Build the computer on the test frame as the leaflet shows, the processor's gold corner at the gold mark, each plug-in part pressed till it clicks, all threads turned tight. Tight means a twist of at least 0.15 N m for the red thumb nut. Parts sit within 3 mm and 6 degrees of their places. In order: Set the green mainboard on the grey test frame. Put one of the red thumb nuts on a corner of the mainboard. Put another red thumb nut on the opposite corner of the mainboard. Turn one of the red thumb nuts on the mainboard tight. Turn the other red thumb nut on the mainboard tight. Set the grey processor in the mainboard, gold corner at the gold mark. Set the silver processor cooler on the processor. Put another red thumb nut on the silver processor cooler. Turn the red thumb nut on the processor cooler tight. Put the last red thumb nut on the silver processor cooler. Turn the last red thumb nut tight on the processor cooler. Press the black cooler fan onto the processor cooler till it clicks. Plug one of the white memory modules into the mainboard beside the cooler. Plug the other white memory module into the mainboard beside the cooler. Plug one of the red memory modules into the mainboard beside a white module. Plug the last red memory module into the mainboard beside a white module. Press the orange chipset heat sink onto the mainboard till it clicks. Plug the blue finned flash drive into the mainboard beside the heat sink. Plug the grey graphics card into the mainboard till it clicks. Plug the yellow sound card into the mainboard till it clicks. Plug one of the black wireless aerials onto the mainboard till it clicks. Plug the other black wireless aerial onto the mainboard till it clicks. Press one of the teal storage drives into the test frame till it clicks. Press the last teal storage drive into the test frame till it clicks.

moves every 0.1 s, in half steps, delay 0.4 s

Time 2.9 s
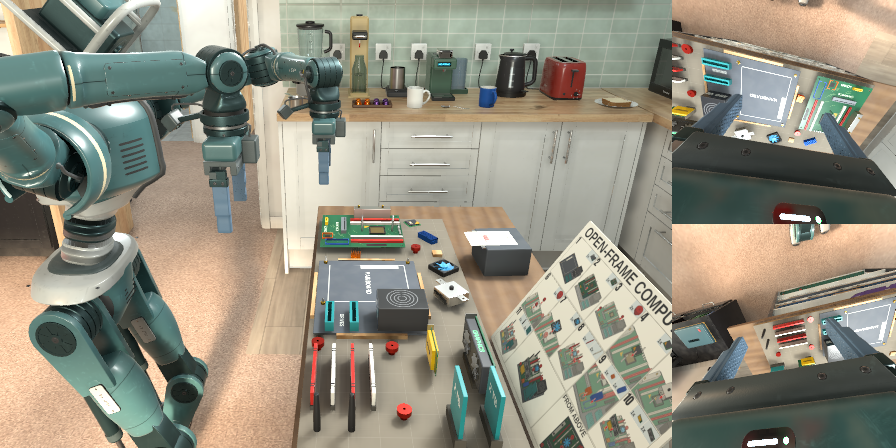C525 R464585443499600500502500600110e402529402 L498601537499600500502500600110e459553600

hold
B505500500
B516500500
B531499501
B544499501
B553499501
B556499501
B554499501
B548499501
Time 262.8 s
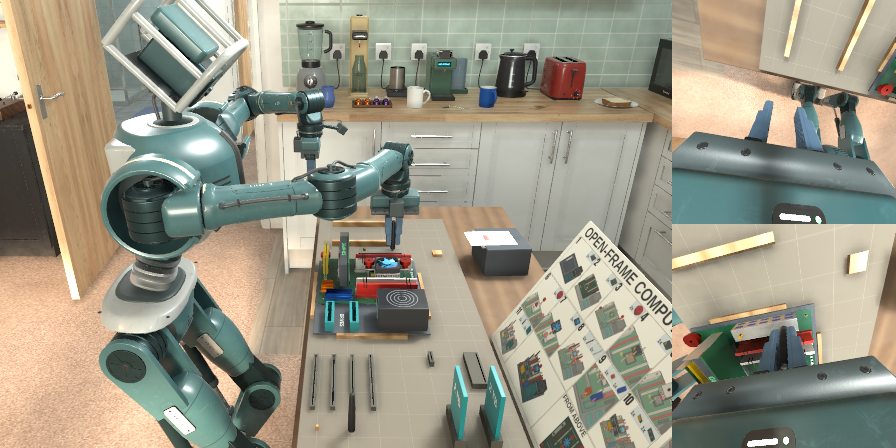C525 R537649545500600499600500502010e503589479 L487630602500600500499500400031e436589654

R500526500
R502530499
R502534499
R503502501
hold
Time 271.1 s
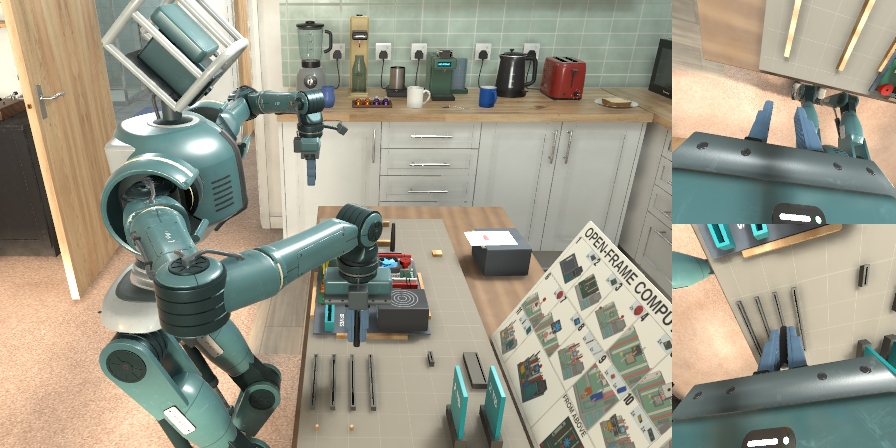C525 R513645450499600499600501500010e461588393 L487630602500600500499500400031e436588655

R508486628e576484598 Le500498500
R509486629e568484609
R509486629
R509484629
R509486625
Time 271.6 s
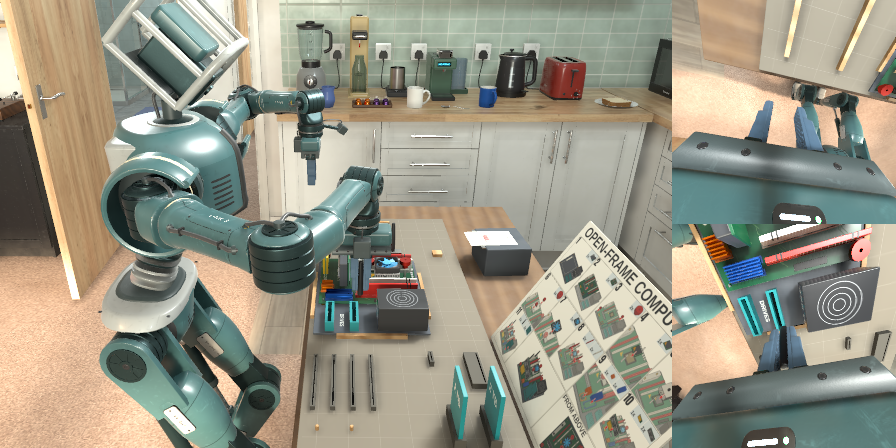C525 R516641486499600499600501500010e486586413 L487630602500600500499500400031e436588654

R508488619
R507496608502502499500
R507504596
R508516578
R507526562
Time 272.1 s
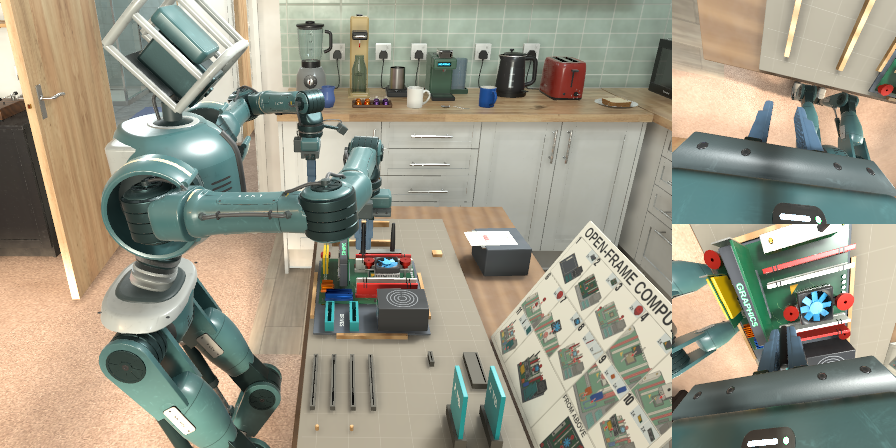C525 R519637521499600499600501499010e502583445 L487630602500600500499500400031e437589654

R504534541
R503536521
R502528508
R501520502
R500510500
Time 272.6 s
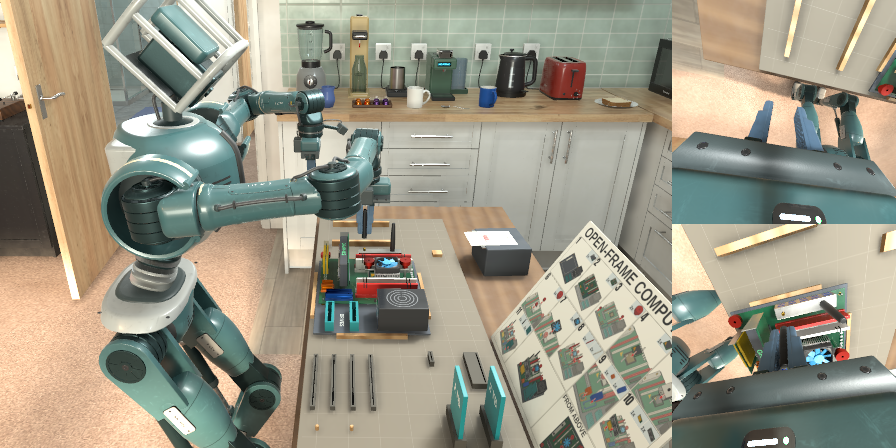C525 R520641543499600499600501499010e504584469 L487630602500600500499500400031e437589654

R500504500
hold
hold
hold
hold
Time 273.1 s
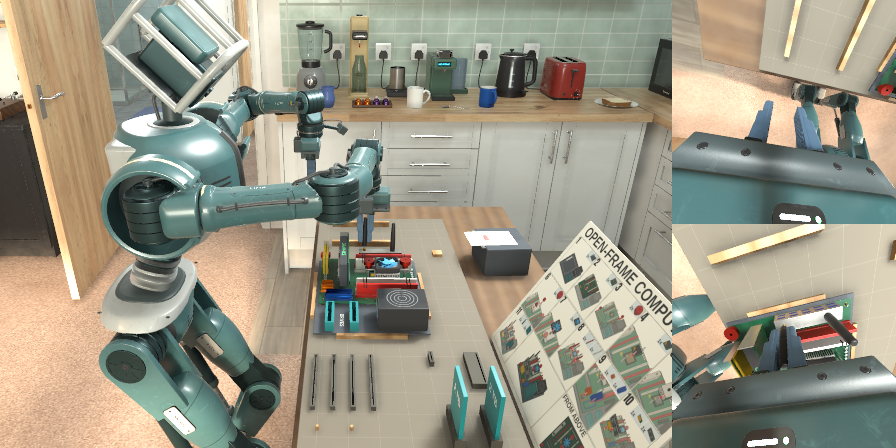C525 R520647545499600500600501499010e504588472 L487630602500600500499500400031e436589654

hold
R500502500
R499506498499500498500
R499510498
R499512498
R502512499
R500512500
R500512500
R500510500
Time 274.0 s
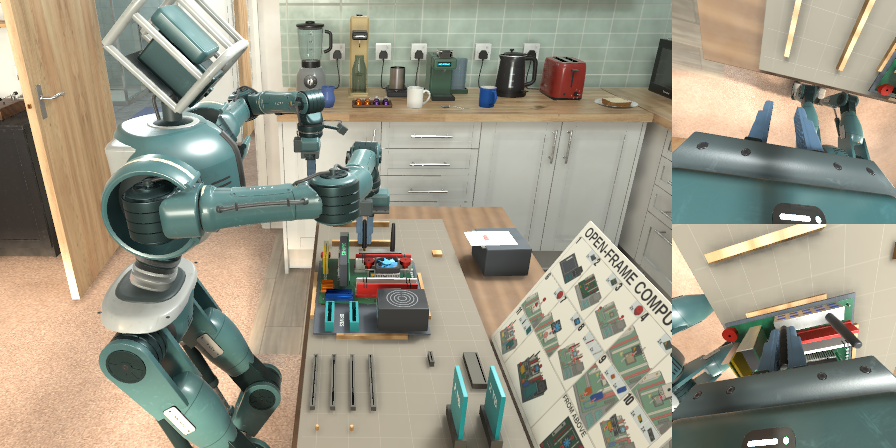C525 R520648545500600499600500499010e504588472 L487630602500600500499500400031e436589654

R500516500
R499520498
R499526498
R499530498
R499534498
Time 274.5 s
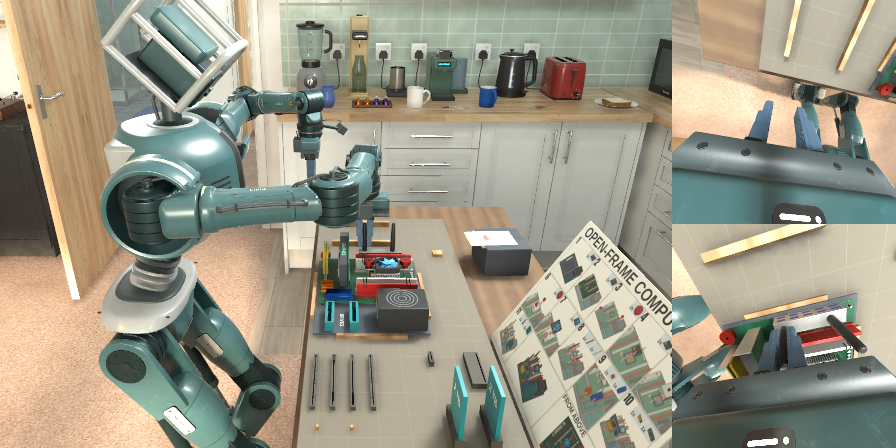C525 R520650545501600499600499499010e504589472 L486630602500600500499500400031e436589654

R503502501
R502502499
hold
hold
hold
